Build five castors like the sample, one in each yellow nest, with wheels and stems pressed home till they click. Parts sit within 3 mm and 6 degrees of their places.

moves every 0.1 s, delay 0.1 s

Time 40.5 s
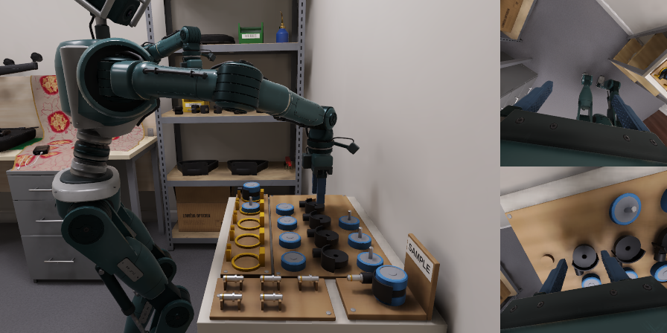C516 R544585469500600500499500400063e493509418 L445525584499600500539500408110e392485633

R500513500500501500500
R501515499
R501512499
R500507500500500500478
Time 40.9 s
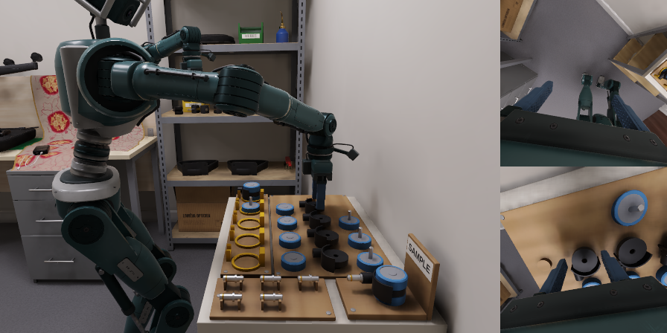C516 R545590469500600500498500400063e493511419 L445525584499600500539500408110e392485633

R500504500
hold
hold
hold
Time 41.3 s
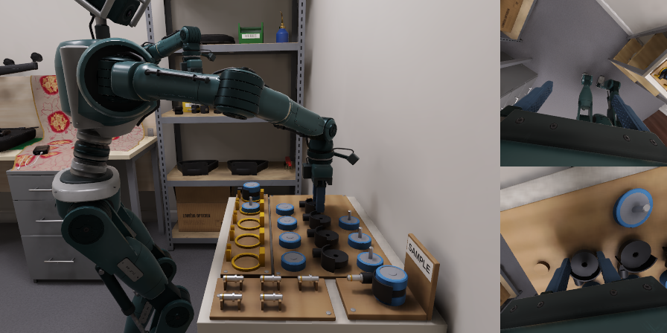C516 R545592469500600500498500400048e493512419 L445525584499600500539500408110e392485633

R500494500
R499486500
R495474501500500500490
R487467501
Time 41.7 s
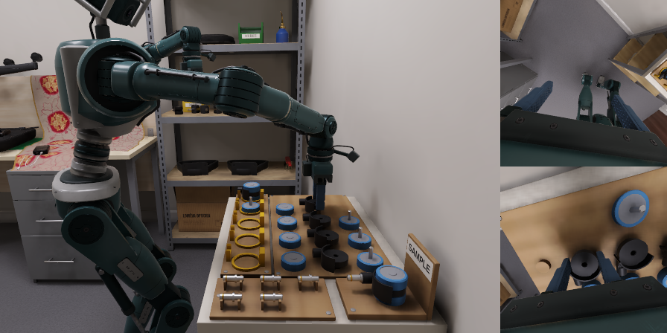C516 R545590469500600500498500400048e493511418 L446525584499600500539500408110e392485633

R472474500
R457487499e487491476
R449496499e486493476
R448499500
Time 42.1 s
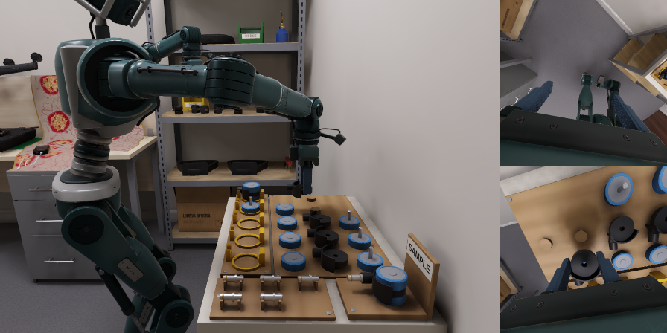C516 R533579469501600499498499400048e489506410 L445525584499600500539500408110e392485633

R449501501
R451501500
R458501499
R467500500
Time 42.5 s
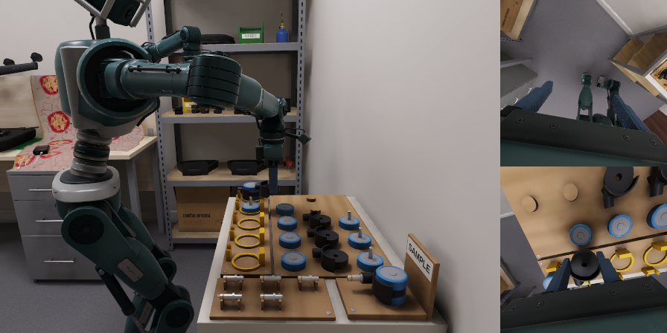C516 R509579470501600500498500400048e481506401 L445525584499600500539500408110e392485633

R478500500
R486500500
R493500500500500501500
hold
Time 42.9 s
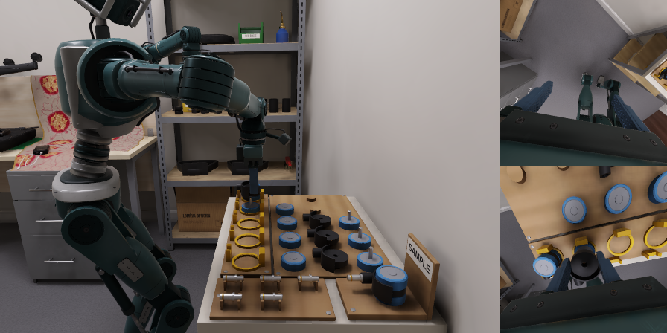C516 R501579470501600499498500400048e480506399 L445525584499600500539500408110e392485633

hold
hold
hold
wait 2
R500507500
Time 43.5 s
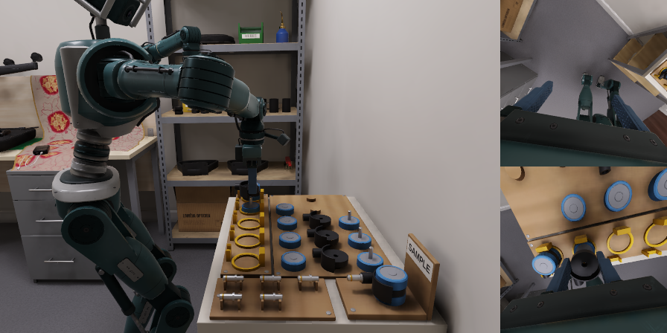C516 R500579470501600500498500400048e480506399 L445525584499600500539500408110e392485633

R500514500500499500500
R500518500
R500520500
R501517500
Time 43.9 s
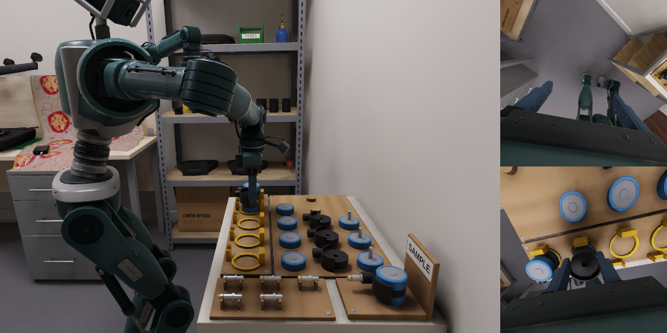C516 R500585470500600499499499400048e481508400 L445525584499600500539500408110e392485633

R500513500
hold
R500502500
hold
hold
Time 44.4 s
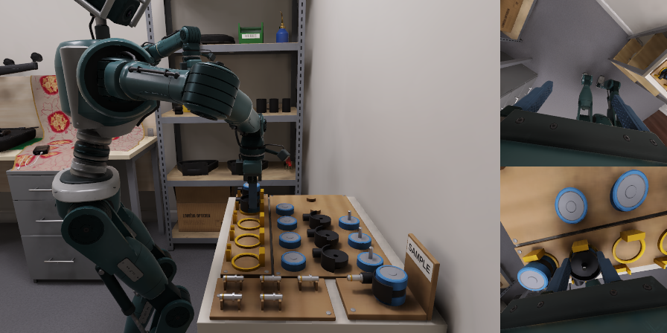C516 R500590470501600499499499400048e482509401 L445525584499600500539500408110e392485633

R500501500500500500510
R500501500500500500506
hold
hold
R500497500500500500510
